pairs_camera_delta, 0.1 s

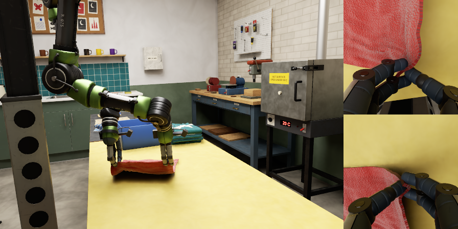R -10 180 992, 12 95 29, -7 30 -95, 0, tips 0 0 143, 12 10 146, -12 10 145. L -220 187 1013, 12 95 29, -7 30 -95, 0, tips 0 14 142, 12 1 145, -12 9 141. Base. Camera 1227, -4 -98 -17

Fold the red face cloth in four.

R: position x=+0 y=-2 z=+4 thumb thumb_x=+0 thumb_y=+21 thumb_z=-13 index index_x=+0 index_y=-19 index_z=-9 middle middle_x=+0 middle_y=-17 middle_z=-8 | L: position x=+0 y=-2 z=+4 grip=+1 thumb thumb_x=+0 thumb_y=-18 thumb_z=-9 index index_x=+0 index_y=+18 index_z=-10 middle middle_x=+0 middle_y=+8 middle_z=-5 | base forward=+0 left=+0 turn_left=+0.0
